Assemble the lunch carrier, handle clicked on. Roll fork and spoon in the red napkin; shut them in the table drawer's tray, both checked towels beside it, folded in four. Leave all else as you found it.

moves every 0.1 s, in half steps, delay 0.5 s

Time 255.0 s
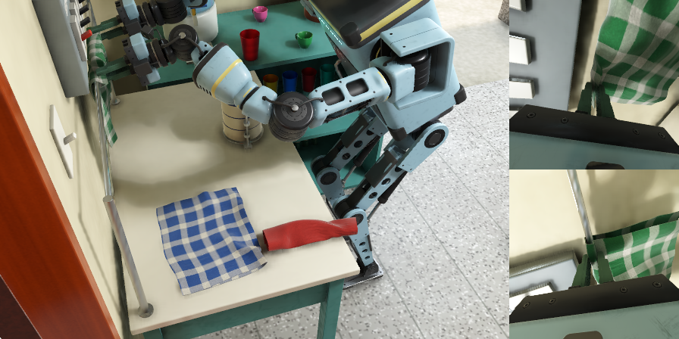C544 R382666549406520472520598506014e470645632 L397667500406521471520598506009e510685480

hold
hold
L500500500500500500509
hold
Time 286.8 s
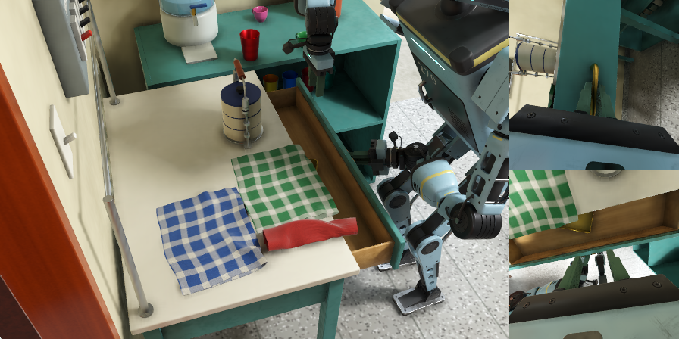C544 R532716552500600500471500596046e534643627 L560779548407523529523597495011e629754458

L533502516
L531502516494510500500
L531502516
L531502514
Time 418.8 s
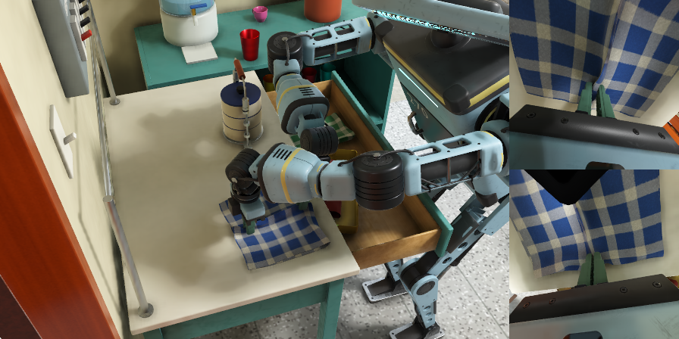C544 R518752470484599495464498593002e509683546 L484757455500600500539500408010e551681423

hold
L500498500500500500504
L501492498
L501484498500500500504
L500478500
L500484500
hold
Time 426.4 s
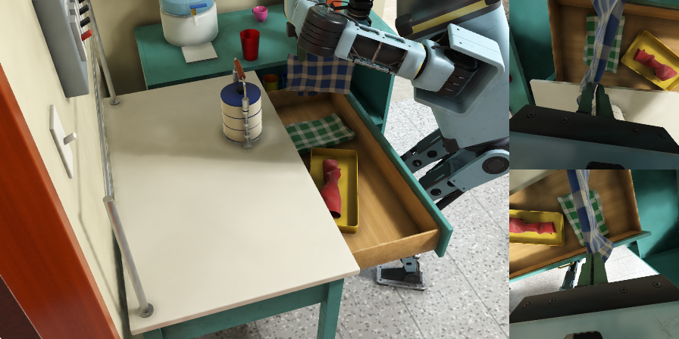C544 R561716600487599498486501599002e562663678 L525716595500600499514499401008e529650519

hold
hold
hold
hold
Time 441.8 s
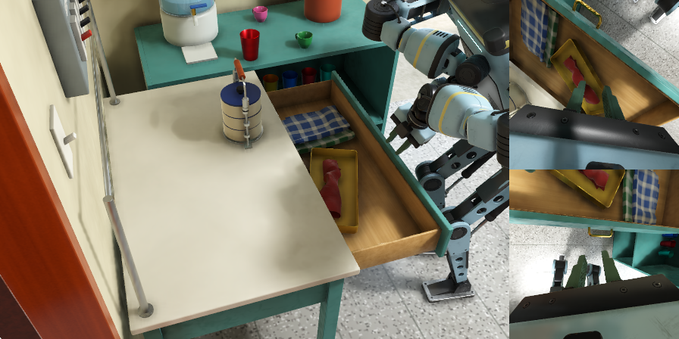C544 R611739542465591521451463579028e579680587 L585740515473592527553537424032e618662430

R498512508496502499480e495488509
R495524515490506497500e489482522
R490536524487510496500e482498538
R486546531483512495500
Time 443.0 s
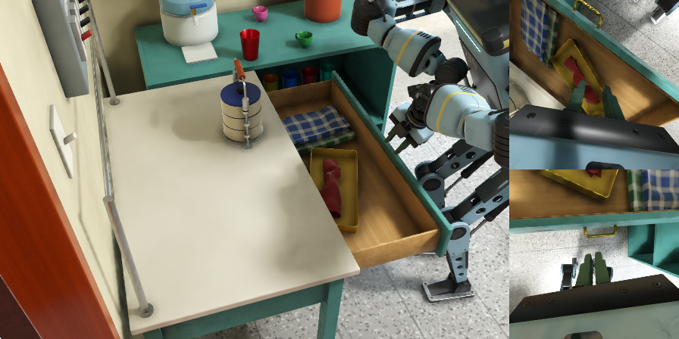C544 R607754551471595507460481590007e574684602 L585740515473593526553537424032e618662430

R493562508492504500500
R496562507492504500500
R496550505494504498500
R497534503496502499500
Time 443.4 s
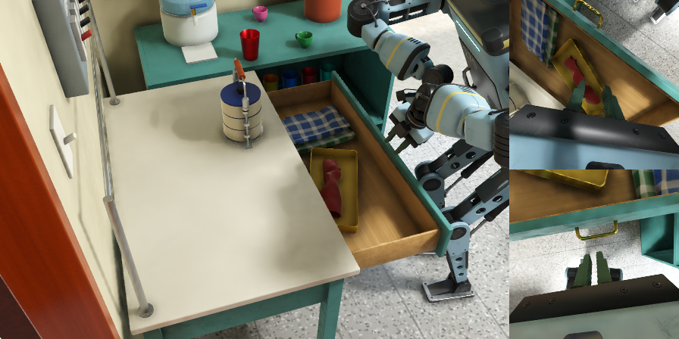C544 R605766556473596498467493594011e572692614 L585740515473593526553537424032e618662430

R498518501
hold
R500500500
hold
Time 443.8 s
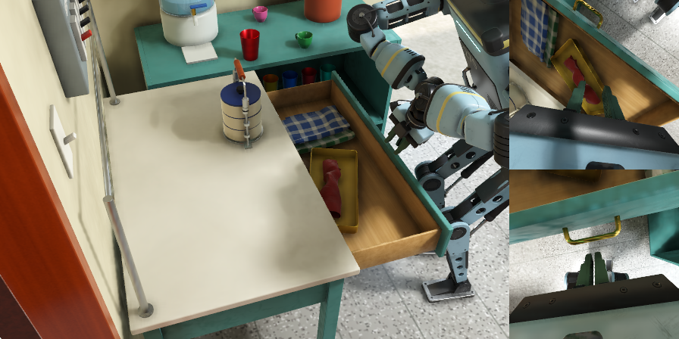C544 R604780558474596493470499595005e574700619 L585740515473593526553537424032e618662430

hold
hold
hold
R499500502
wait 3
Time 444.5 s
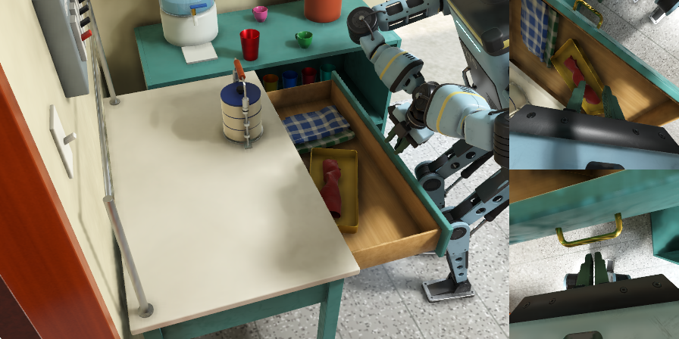C544 R603783559474596492471500596005e575703621 L585740515473593526553537424032e618662430

R496500499
R494500498
R490500497
R487500496
R485498495
R485498495
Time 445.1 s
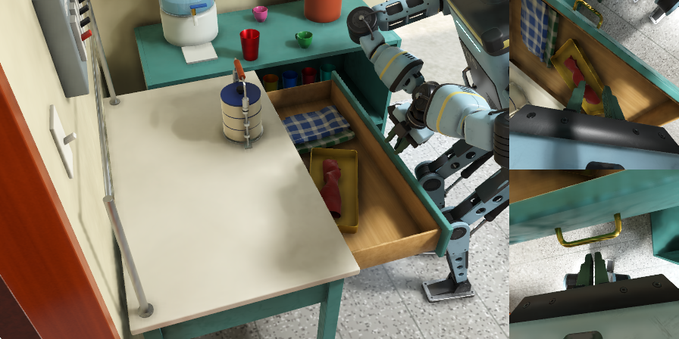C544 R603783559474596492471500596005e575703621 L585740515473593526553537424032e618662430

R485500495499500502500
R483502495
R479500494499500504500
R477500493
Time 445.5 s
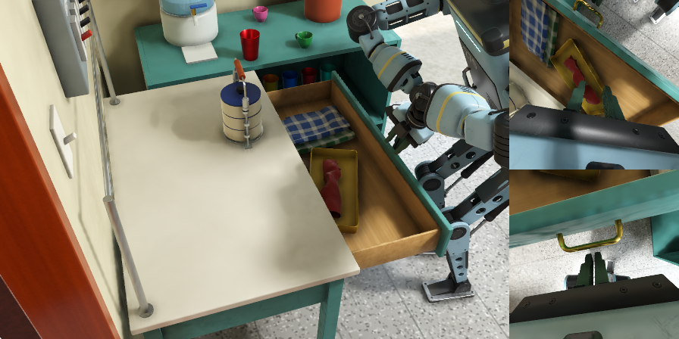C544 R601783558474596492471500596005e574702621 L585740515473593526553537424032e618662430

R464500489498502508500
R452500485497502510500
R445500483496502511500
R441500482496502511500
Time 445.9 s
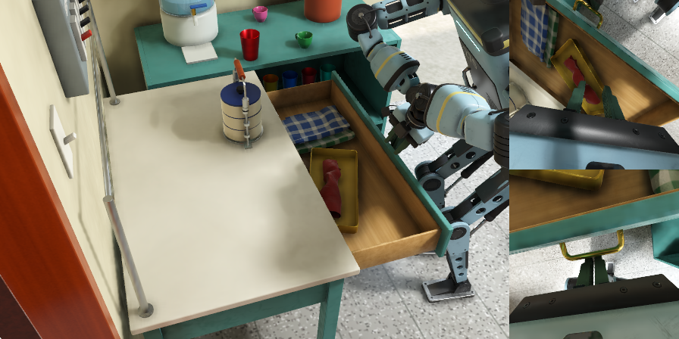C544 R598783557473596492470500596005e574701622 L585740515473593526553537424032e618662430

R439500481496500511500
R437498481496500513500
R437498481496502513500
R437498481496502511500
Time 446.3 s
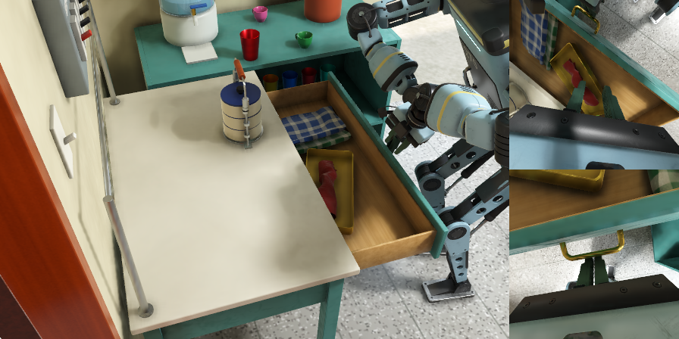C544 R593783556470595491470500596005e574700622 L585740515473593526553537424032e618662431

R437498481496502511500
R437498481496500511500
R439498479496500511500
R439498479495502511500
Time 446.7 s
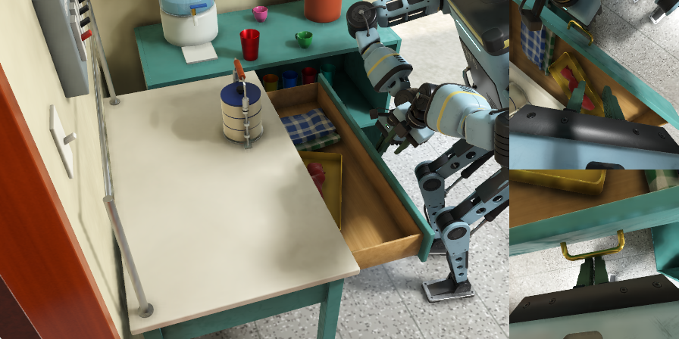C544 R583783553464593489470500595005e573699621 L585740515473593526553537424032e618662430

R439496481495502509500
R439496481497502510500
R437496481496500511500
R439496481496500511500
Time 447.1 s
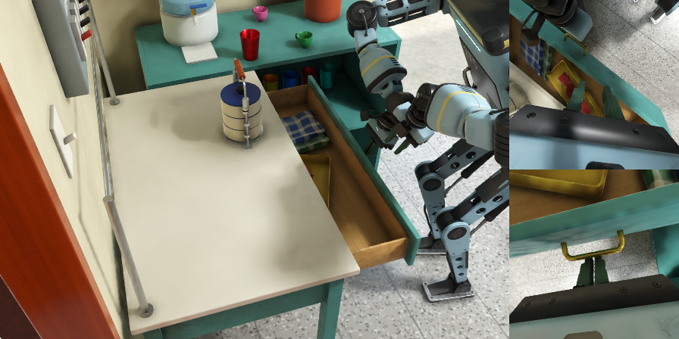C544 R575783550459591488470500595005e573698621 L585740515473593526553537424032e618662430

R439496481496502511500
R439494481497502510500
R439494481497500510500
R439494481495500509500
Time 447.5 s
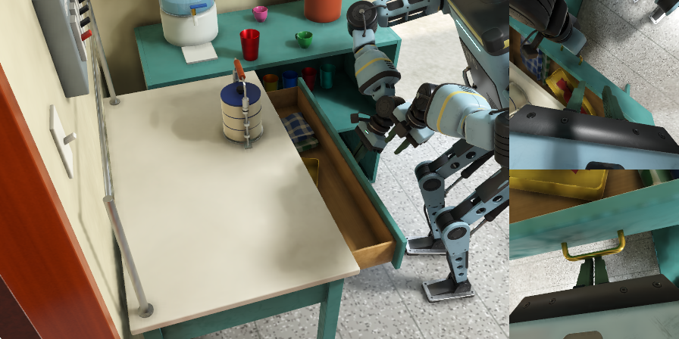C544 R564784547454588486471500596004e573698620 L585740515473593526553537424032e618662430

R439494481495502509500
R439494481497502510500
R439494481
R439492481498500508500
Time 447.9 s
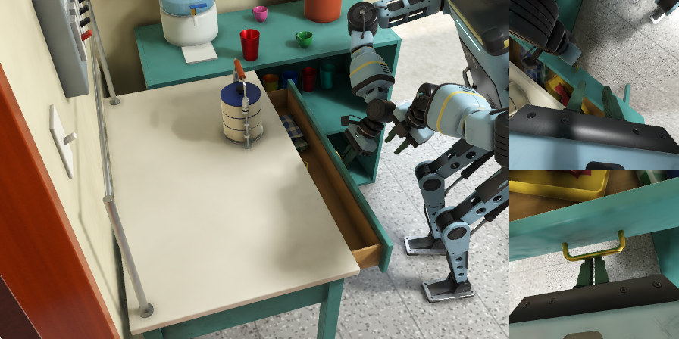C544 R554784544450585485470500596005e573698618 L585740515473593526553537424032e618662430

R439492481497500510500
R441492482495502509500
R441492482495502509500
R441492482
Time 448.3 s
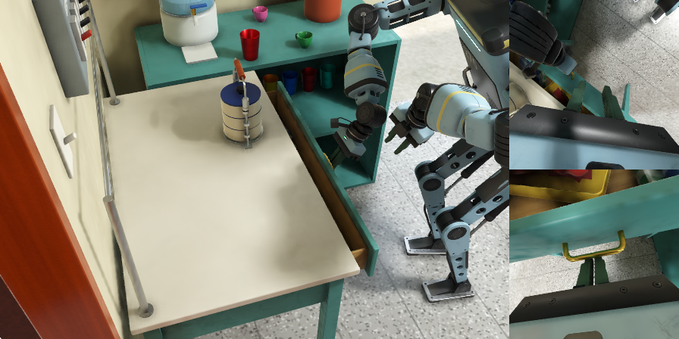C544 R544784541446583484470500596005e574698615 L585740515473593526553537424032e618662431

R446492484498500508500
R452490485
R458490487498500506500
R462490488
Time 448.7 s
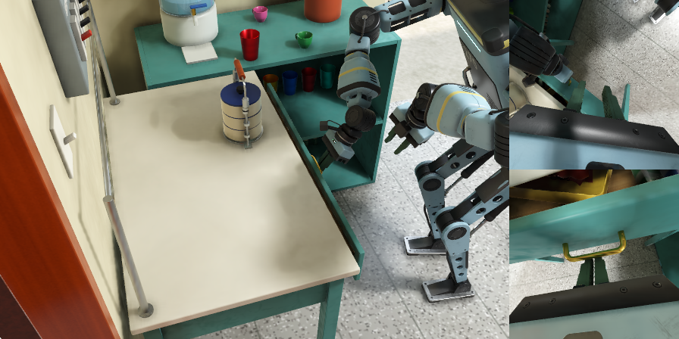C544 R534784538443580482471500596005e574699612 L585740515473593526553537424032e618662430

R473490492
hold
hold
hold
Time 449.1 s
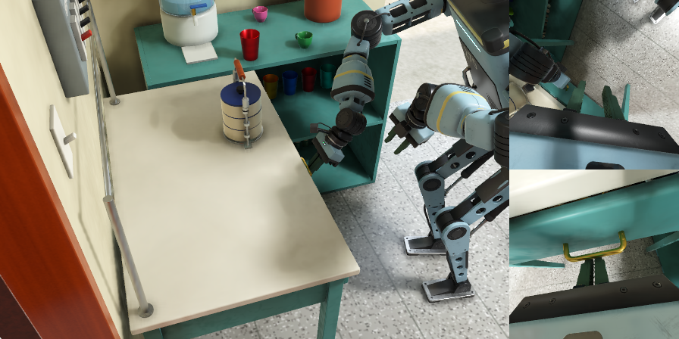C544 R526785535441579482470500596005e575700609 L585740515473593526553537424032e618662430

R483490495
R479490494
R477490493
R477490493
R477490493
R477490493
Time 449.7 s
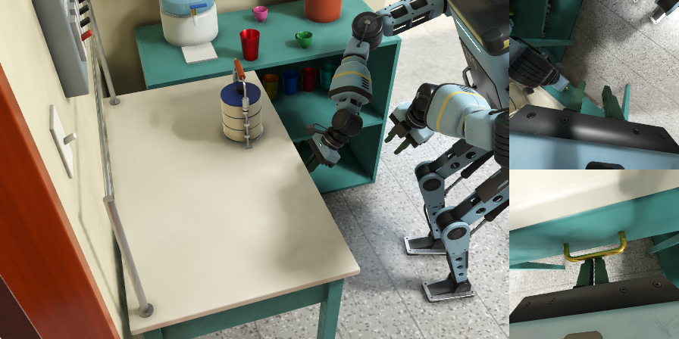C544 R523785535441579482470500596005e576701607 L585740515473593526553537424032e618662430

R477490493
R477490493
R479490494
R479490494
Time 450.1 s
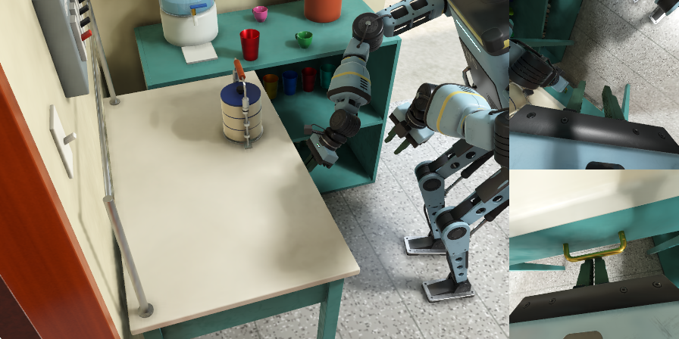C544 R522785534441579482470500595005e576701606 L585740515473593526553537424032e618662430

R481490494
R481490494
R481490494
R481490494
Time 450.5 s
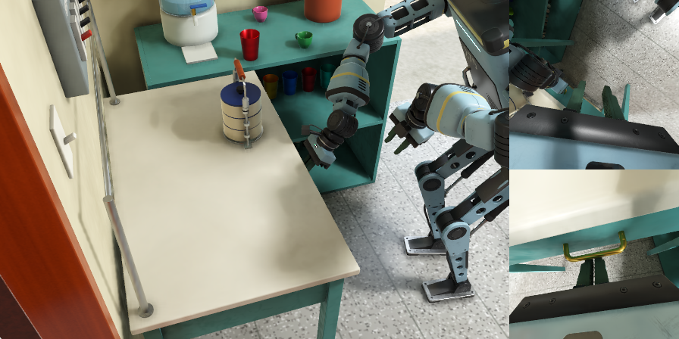C544 R520785533441579482470500595005e576701605 L585740515473593526553537424032e618662430

R481490494
R481490494
R481490494
R481490494
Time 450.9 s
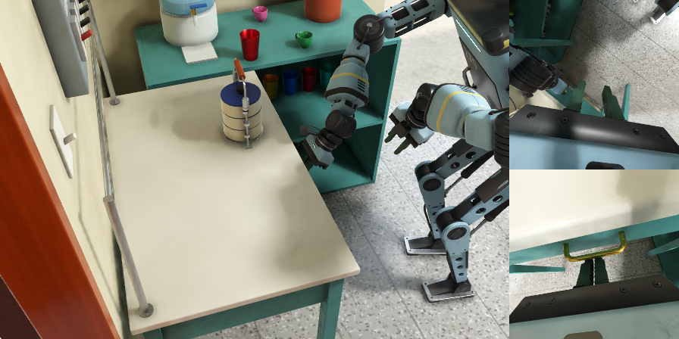C544 R518785533441579482470500595005e577702604 L585740515473593526553537424032e618662430

R481490494
R479490494
R477490493
R475490492
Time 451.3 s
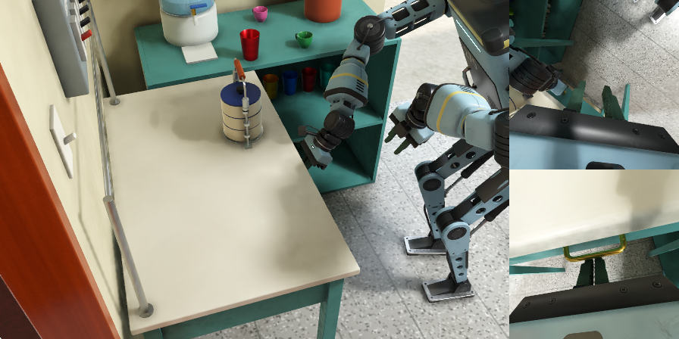C544 R517785533441579482470500595005e577702603 L585740515473593526553537424032e618662430

R473490492
R498502499500500500500
hold
hold
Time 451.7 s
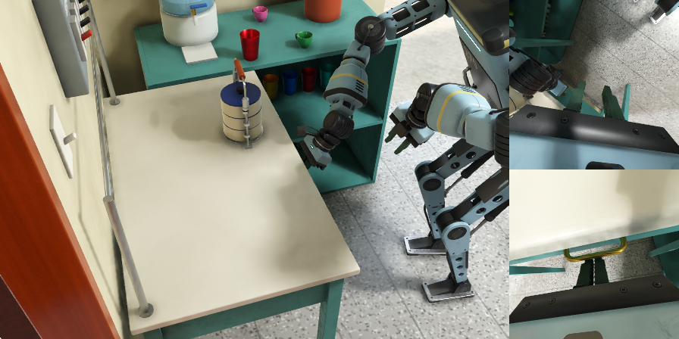C544 R517785533441579482470500595004e577702602 L585740515473593526553537423032e618662431

hold
hold
hold
R513496504500500500515 L500500500500500500540
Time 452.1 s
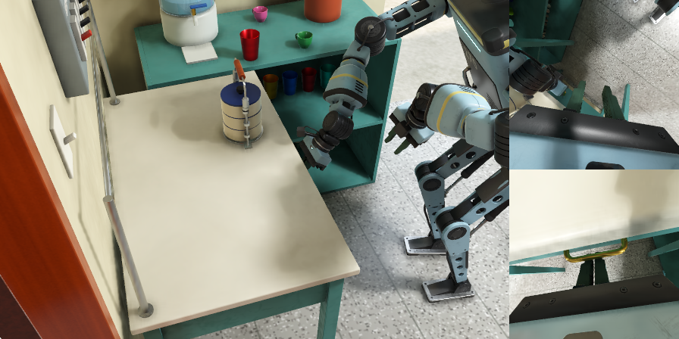C544 R517785532442579482470500595005e577702602 L585740515473593526553537424032e618662430

R531492509500500500540 L500500500500500500540
R549488519500500500540 L500500500500500500540
R557484526501500498540 L500500500500500500540
R555476533501500496540 L500500500500500500527
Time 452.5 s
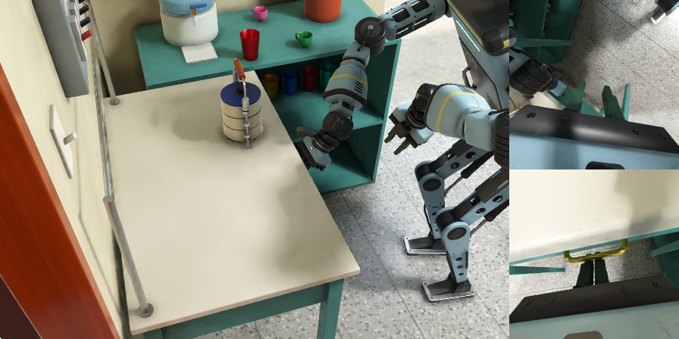C544 R517785532441579482470500595005e577702602 L585740515473593526553537424032e618662430

R549470538502500492532
R543464543503500490500
R543462544503502490500
R542462546503502490500
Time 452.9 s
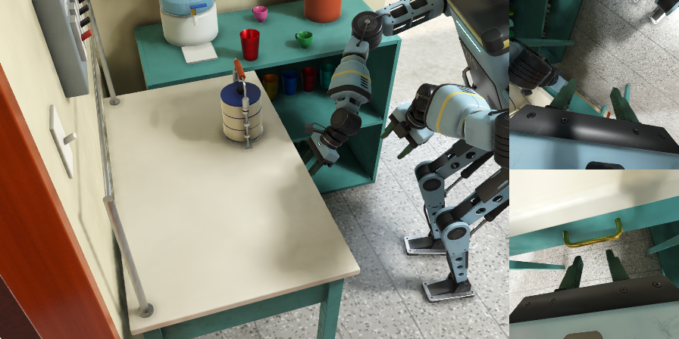C544 R524783535441579482470500595051e575700607 L585740515473593526553537424070e618662430

R542464546505500491500
R542462546505500491500
R542462546503500490500
R542462546503500490500 L500498500
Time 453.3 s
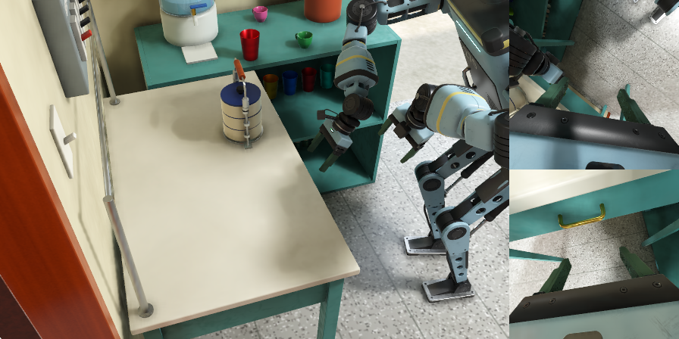C544 R535776543445582483470500595090e572693618 L585740515473593527553537424090e618662430

R542464546503500490500
R541462544503500490500
R539464543505502491500e505462537
R533470535504502493500
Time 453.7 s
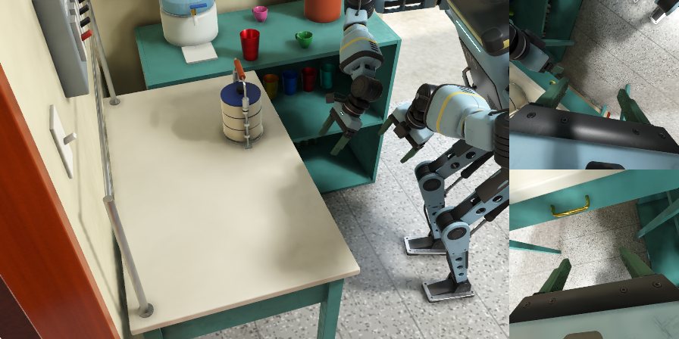C544 R544768553451586485471500596090e571686628 L585740515473593527553537424090e618662430

R523480526502500494500 L500500500
R513490512
R503496503
hold
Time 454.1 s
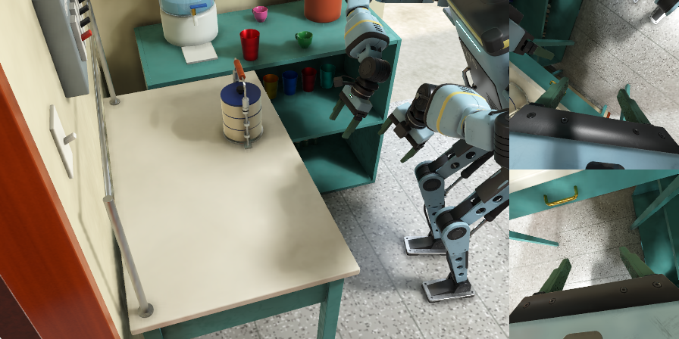C544 R554759563457589486471500596090e572679639 L585740515473593527553537424090e618662430

hold
hold
hold
hold
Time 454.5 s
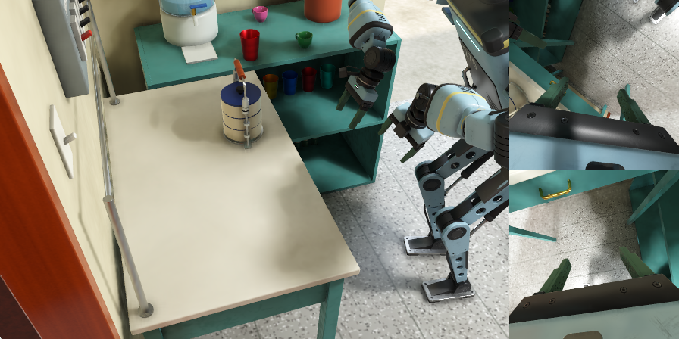C544 R558756568460591487471500596090e573674644 L585740515473593526553537424090e618662430

hold
hold
hold
hold
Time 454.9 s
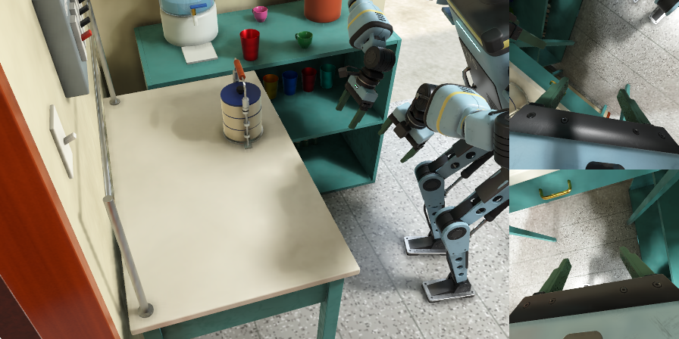C544 R558755568460591488471500596090e573674644 L585740515473593526553537424090e618662430

hold
hold
hold
hold
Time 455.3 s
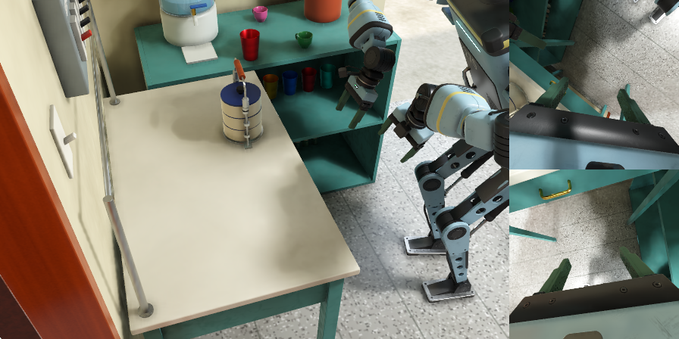C544 R558755568460591488471500596090e573674644 L585740515473593526553537424090e618662430

done
